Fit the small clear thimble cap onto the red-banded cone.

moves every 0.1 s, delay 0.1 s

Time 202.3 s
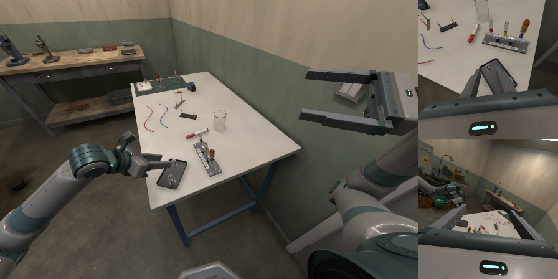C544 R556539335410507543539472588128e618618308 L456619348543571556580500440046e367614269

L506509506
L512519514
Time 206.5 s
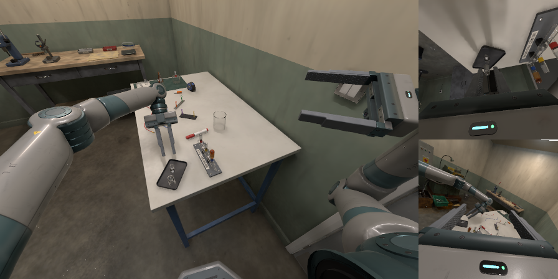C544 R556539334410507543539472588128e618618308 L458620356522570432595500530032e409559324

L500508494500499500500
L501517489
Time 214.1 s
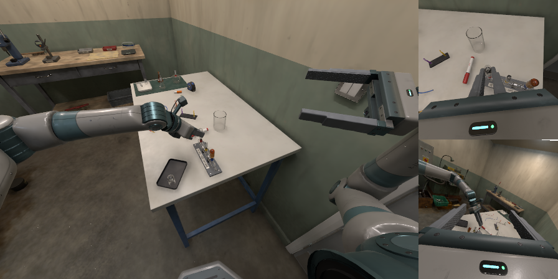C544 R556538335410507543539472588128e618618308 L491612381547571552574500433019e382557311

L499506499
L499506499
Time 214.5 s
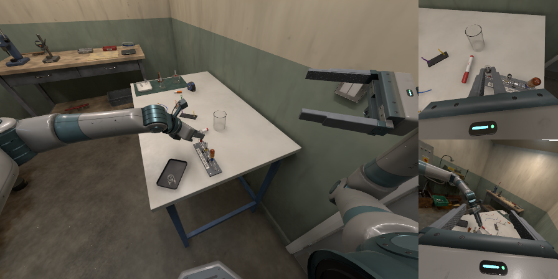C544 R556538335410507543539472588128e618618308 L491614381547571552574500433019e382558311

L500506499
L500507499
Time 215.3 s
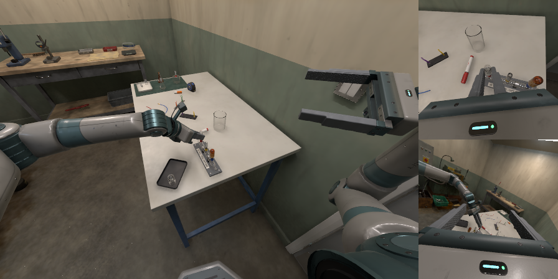C544 R556539335410507543539472587128e618618309 L491616382549569554574500433020e381562312

hold
L499512499
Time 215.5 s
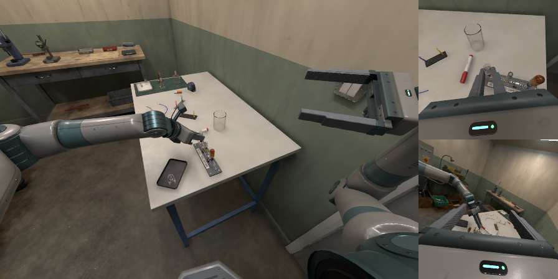C544 R556539335410507543539472588128e618618309 L491617382549569554574500433019e381562311

hold
hold
L499511499
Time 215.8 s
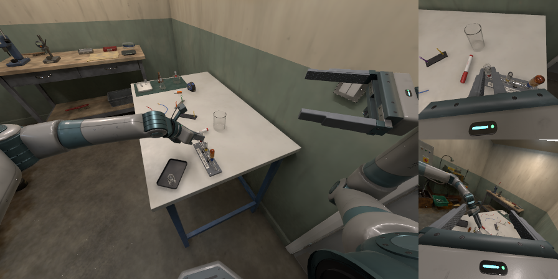C544 R556539335410507543539472587128e618618309 L491617382549569554574500433019e381562311

hold
L499510499
hold
L499511499
L499512499
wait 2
L499500500500500500500
hold
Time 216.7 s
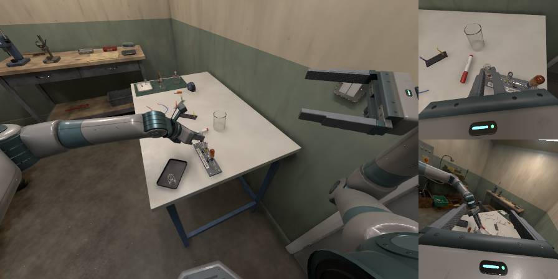C544 R556538335410507543539472587128e618618309 L491617382549569554574500433019e381562311

hold
hold
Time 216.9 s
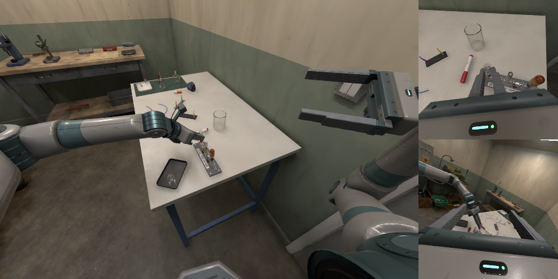C544 R556539335410507543539472588128e618618309 L491617382549569554574500433019e381562311

L499499498
L499499499500500500500
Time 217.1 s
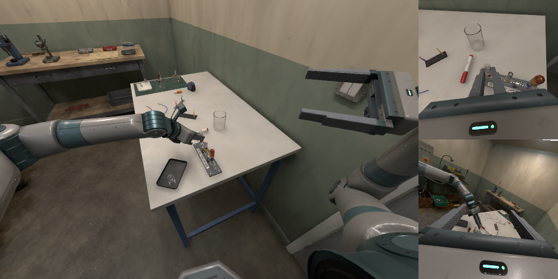C544 R556538335410507543539472588128e618618308 L491617381549569554574500433019e381562311

hold
hold
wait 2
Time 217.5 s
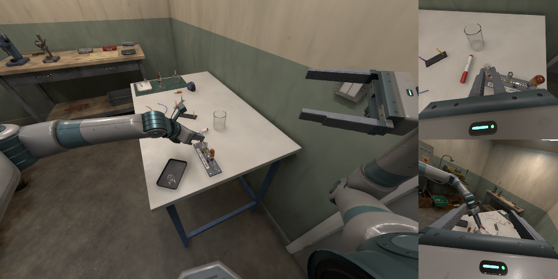C544 R556538335410507543539472588128e618618308 L491617381549569553574500432019e381562310

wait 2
L499499498500500500519
hold
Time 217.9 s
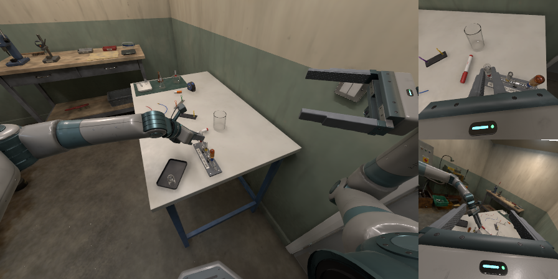C544 R556538335410507543539472588128e618618308 L491617381549569553574500432019e381562310

hold
hold
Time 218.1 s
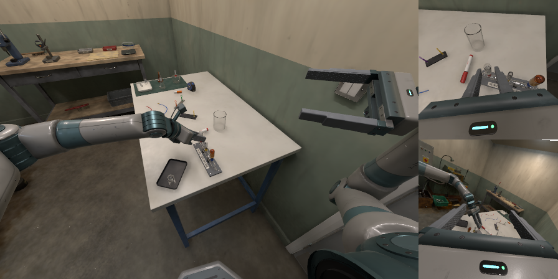C544 R556538335410507543539472588128e618618308 L491617381549569553574500432038e381562310

hold
L496498495498499502500
L492495491
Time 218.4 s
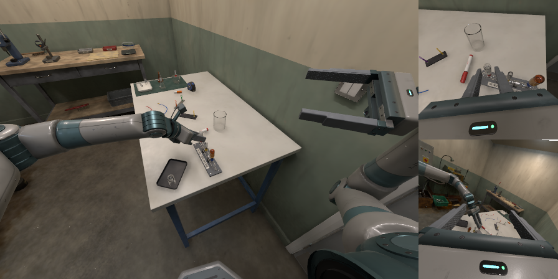C544 R556538335410507543539472588128e618618308 L491617381549569553574500432038e381562310

L485481483
L479466476
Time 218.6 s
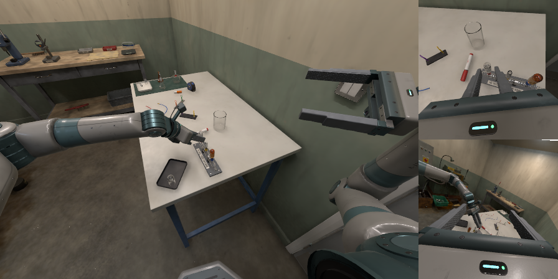C544 R556538335410507543539472588128e618618308 L489616379547571553574500433038e380561310

L476453473
L476453473
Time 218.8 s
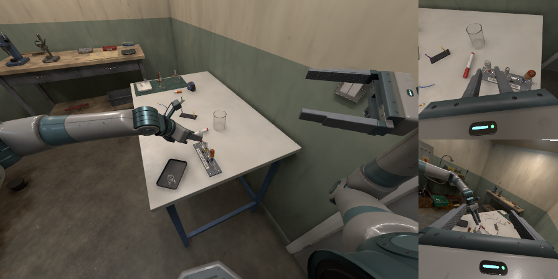C544 R556538335410507543539472588128e618618308 L486610375547570553574500433038e377557308

L481461478
L486472484
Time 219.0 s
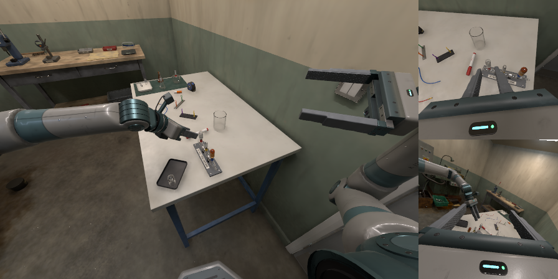C544 R556538335410507543539472588128e618618308 L482601371547570553574500433038e372552305

L492484490
hold
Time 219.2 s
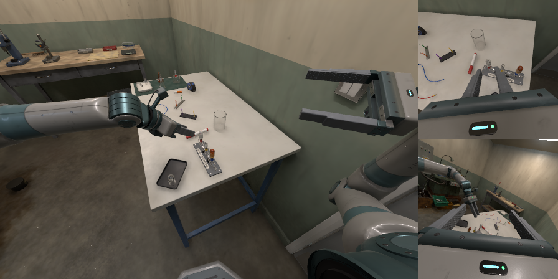C544 R556538335410507543539472588128e618618308 L480597369547570553574500433038e369548302

hold
hold
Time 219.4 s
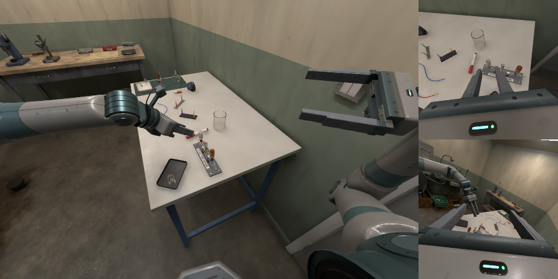C544 R556538335410507543539472588128e618618308 L479596368547571553574500433038e369546301

hold
hold
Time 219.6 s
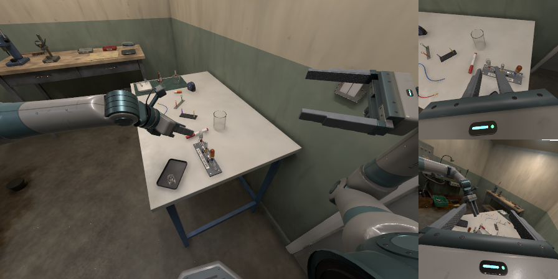C544 R556538335410507543539472588128e618618308 L479596368547571553574500433038e368546301

hold
hold
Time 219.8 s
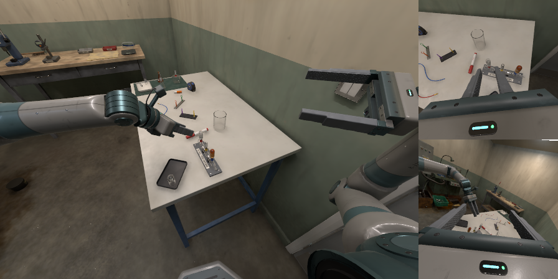C544 R556538335410507543539472588128e618618308 L479596368547571553574500433038e368546301

hold
hold
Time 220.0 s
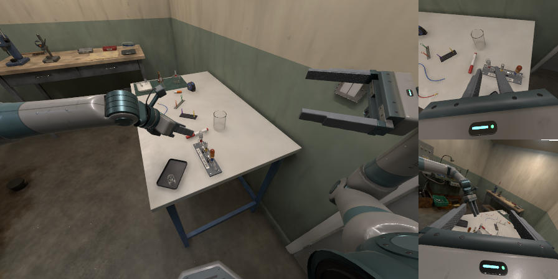C544 R556538335410507543539472588128e618618308 L479596368547571553574500433038e368546301

hold
hold
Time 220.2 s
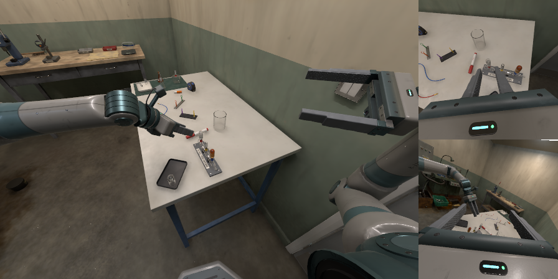C544 R556538335410507543539472588128e618618308 L479596368547571553574500433038e368546301

done
